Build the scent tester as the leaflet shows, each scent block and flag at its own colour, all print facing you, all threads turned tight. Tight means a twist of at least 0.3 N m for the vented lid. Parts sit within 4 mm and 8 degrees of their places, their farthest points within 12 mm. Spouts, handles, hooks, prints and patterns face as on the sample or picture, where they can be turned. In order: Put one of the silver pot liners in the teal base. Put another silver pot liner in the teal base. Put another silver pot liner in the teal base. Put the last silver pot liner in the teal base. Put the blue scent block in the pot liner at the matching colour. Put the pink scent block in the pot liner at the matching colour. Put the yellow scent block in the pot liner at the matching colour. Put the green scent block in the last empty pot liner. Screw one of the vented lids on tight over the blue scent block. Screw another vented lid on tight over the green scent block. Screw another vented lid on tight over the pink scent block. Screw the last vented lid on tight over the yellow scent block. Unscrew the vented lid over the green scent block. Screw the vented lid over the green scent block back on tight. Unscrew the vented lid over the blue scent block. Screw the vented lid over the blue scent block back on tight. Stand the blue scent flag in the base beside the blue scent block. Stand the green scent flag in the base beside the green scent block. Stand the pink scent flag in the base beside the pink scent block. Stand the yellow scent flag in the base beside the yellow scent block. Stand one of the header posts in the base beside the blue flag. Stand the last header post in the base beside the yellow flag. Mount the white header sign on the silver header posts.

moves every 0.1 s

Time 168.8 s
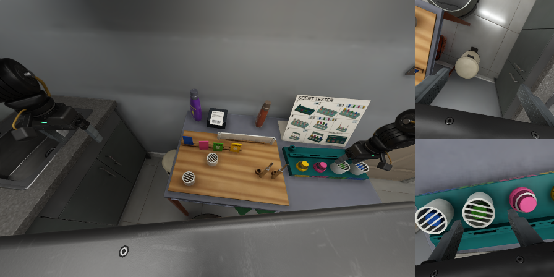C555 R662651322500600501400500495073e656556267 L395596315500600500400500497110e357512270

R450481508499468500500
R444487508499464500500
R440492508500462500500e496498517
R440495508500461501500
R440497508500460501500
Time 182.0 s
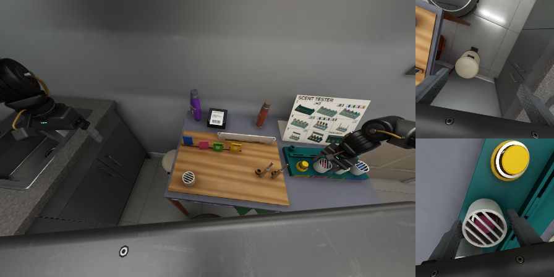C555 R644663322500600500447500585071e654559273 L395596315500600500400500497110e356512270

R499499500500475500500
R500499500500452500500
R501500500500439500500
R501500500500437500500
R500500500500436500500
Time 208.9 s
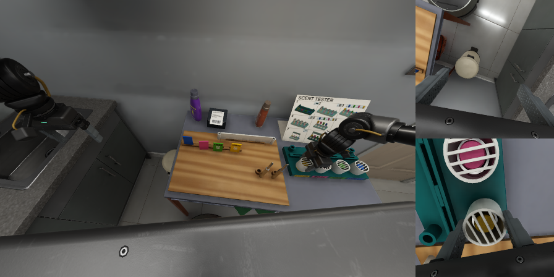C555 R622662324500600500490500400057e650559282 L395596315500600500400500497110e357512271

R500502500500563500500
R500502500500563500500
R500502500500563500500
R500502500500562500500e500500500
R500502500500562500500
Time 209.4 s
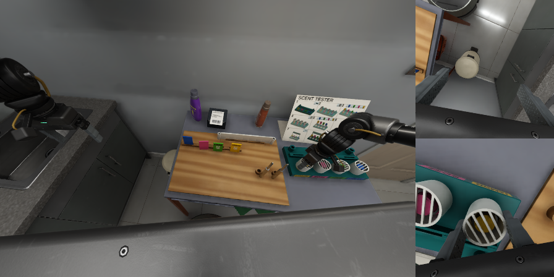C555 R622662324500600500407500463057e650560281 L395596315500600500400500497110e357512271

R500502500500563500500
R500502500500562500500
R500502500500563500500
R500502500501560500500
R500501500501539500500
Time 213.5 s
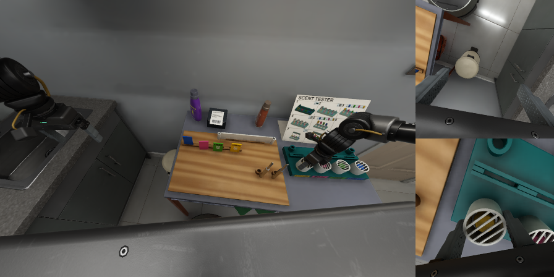C555 R622662324500600500588500548057e650556283 L395596315500600500400500497110e357512270

R500502500500556500500
R500502500500563500500e500501500
R500502500500564500500
R500502500500564500500
R500502500500564500500
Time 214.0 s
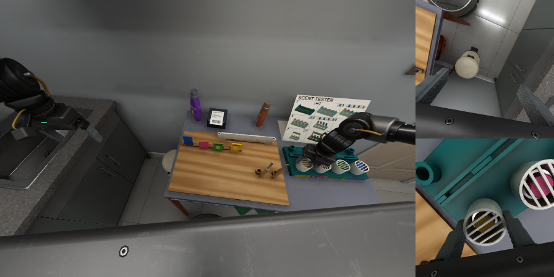C555 R622662324500600500583500445057e650557282 L395596315500600500400500497110e357512270

R500502500500564500500
R500502500500565500500e500503499
R500502500500565500500
R500502500500565500500
R500502500500565501500e500501500
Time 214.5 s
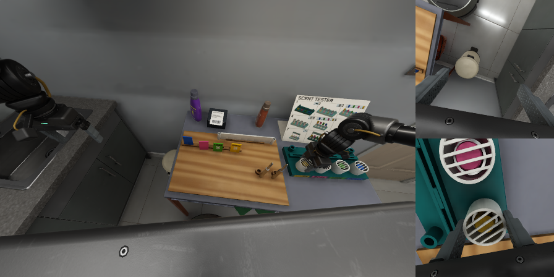C555 R622663324500600500486500401057e650560282 L395596315500600500400500497110e357512271

R500502500500565501500
R500502500500564500500
R500502500500565500500
R500502500500565501500
R500502500500564500500
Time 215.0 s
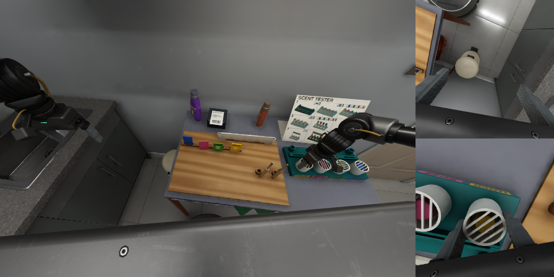C555 R622663324500600500405500470057e650560281 L395596315500600500400500497110e357512270

R500502500500565500500e500500500
R500502500500565500500
R500502500500564500500
R500502500501551500500
R500502500500528500500
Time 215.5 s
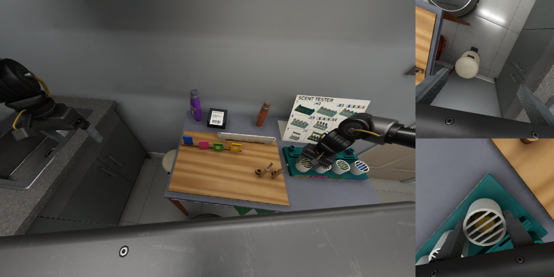C555 R622663324500600500423500564057e651561281 L395596315500600500400500497110e357512271

hold
hold
hold
R500502500501500500514
hold
hold
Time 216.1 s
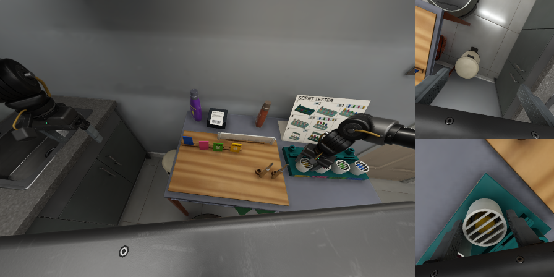C555 R622663324500600500425500566071e651562280 L395596315500600500400500497110e357512270

R500500500500500500500
R500500500500487500500
R500499500500463500500
R500500500500444500500
R500500500500437500500e499497503
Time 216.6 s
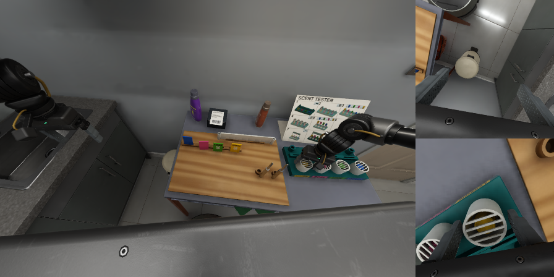C555 R622663324500600500404500528071e651562280 L395596315500600500400500497110e357512270

R500500500500436500500
R500499500500436500500
R500499499500437500500
R500500500500437499500e500495502
R500500500501437499500
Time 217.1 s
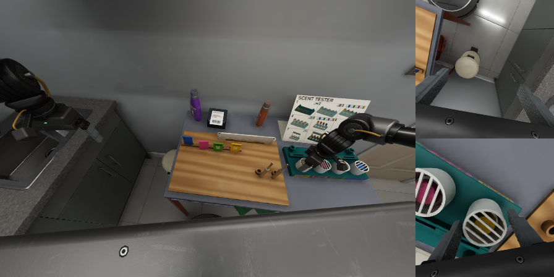C555 R622663323500600500432500426071e650560281 L395596315500600500400500497110e356512270

R499499501501435500500
R500499499500436500500
R500500500500436500500
R501500500500436499500e499496503
R500500500500435499500
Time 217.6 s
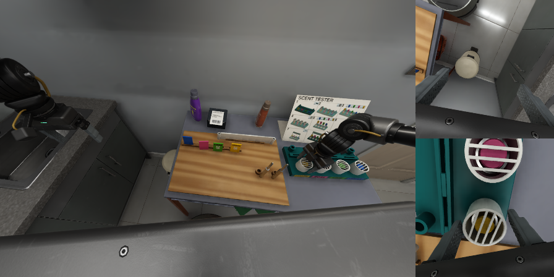C555 R622663324500600500538500408071e650559282 L395596315500600500400500497110e356512270

R500499500500437500500
R500500500500437500500
R500500500500436500500
R500500500500436500500e499496503
R500499500500450500460
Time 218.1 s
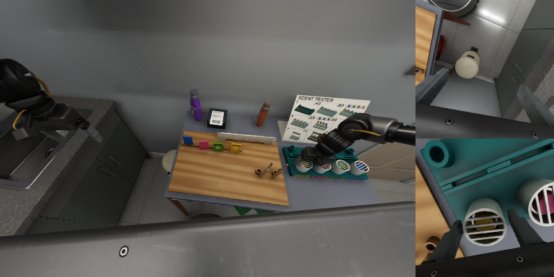C555 R622663324500600500600500493071e650558283 L395596315500600500400500497110e356512270

R500499500500472500460
R500500499500492500460
R500500500500500500460
R500500500500501500490
R500500500500500500490
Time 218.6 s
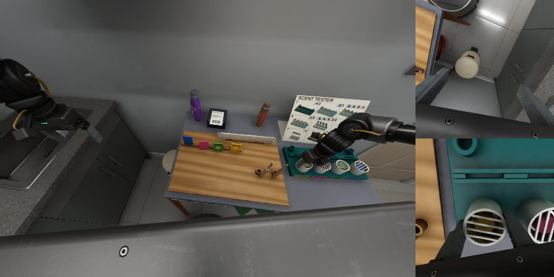C555 R622663324500600500599500517057e650557283 L395596315500600500400500497110e356512270

R500501500500513500490
R500502500500537500500
R500502500500556500500
R500502500500563500500e500502500
R500502500500565500500
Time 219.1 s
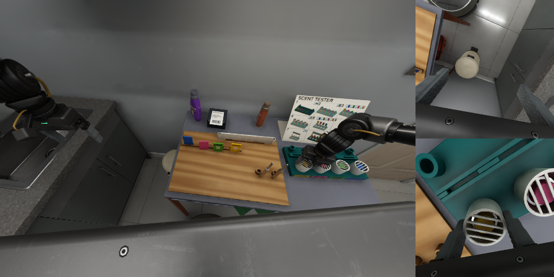C555 R622663324500600500589500454057e650558283 L395596315500600500400500497110e357512271

R500502500500565500500
R500502500500564500500
R500502500500564500500e500501500
R500502500500564500500
R500502500500565500500
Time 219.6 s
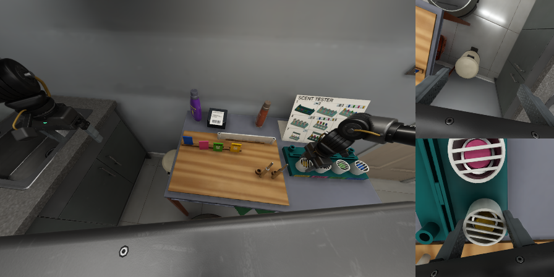C555 R622663324500600500497500400057e650559282 L395596315500600500400500497110e357512271

R500502500500565500500
R500502500500564500500
R500502500500565500500
R500502500500564500500e500501500
R500502500500564500500
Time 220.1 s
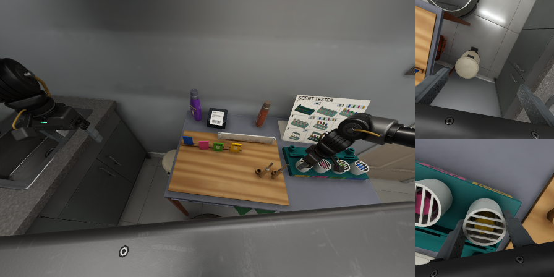C555 R622663324500600500409500459057e650561281 L395596315500600500400500497110e357512271

R500502500500565500500
R500502500500565500500
R500502500500564500500
R500502500500551500500e500500500
R500502500500528500500
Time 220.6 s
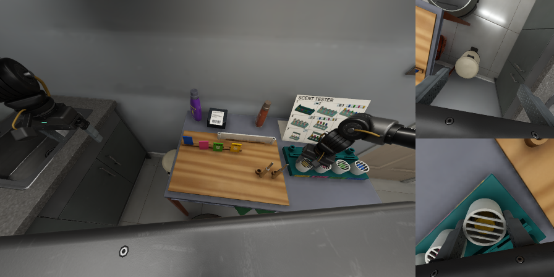C555 R622663324500600500420500560057e651562281 L395596315500600500400500497110e357512270

hold
hold
hold
R500502500500500500514
hold
hold
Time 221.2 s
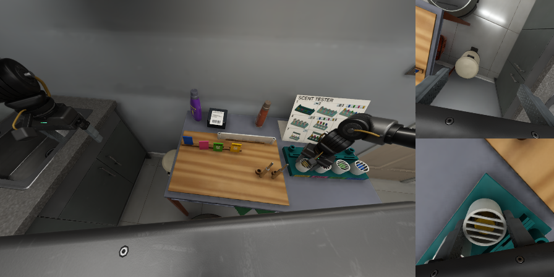C555 R622663324500600500425500566066e650561281 L395596315500600500400500497110e357512271

hold
R500500500500487500500
R500499500500463500500
R500499500500444500500
R500500500500437500500
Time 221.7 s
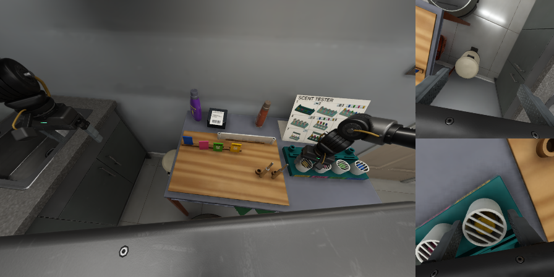C555 R622663324500600500404500528071e650561281 L395596315500600500400500497110e357512270

R500500500500436500500e500496501
R500500500500436500500
R500499500500437500500
R500500499500437500500
R500499499501436500500e500496501
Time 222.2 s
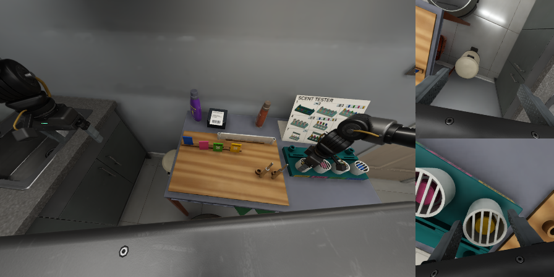C555 R622664324500600500433500426071e650561281 L395596315500600500400500497110e356512270

R500500500501435500500
R500499500500436500500
R500500500500437500500
R500500500500436500500
R500500500500436499500e499497503
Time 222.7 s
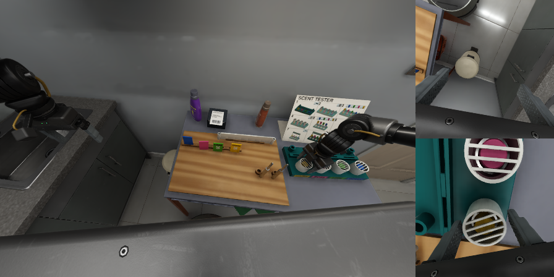C555 R622664323500600500538500408071e650559282 L395596315500600500400500497110e356512270

R500499500501437499500
R500499500501437500500
R500500499500436500500e500496501
R500500500500436500500
R500499501500450500460
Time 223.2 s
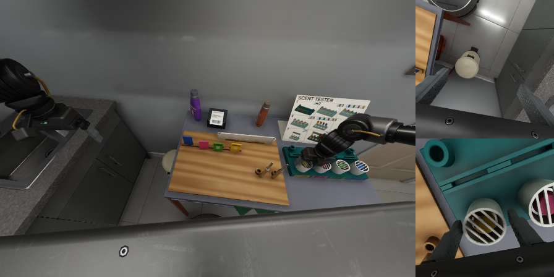C555 R622663324500600500600500494071e650557283 L395596315500600500400500497110e356512270

R500500500500473500460
R500500500500492500460
R500500500500500500460
R500500500500501500490
R500500500500500500490
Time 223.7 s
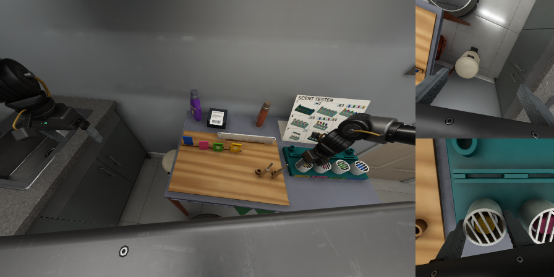C555 R622663324500600500599500517057e650557283 L395596315500600500400500497110e357512270

R500501500500512500490
R500502500500534500500
R500503500500551500500
R500503500500557500500e500501500
R500503500500558500500
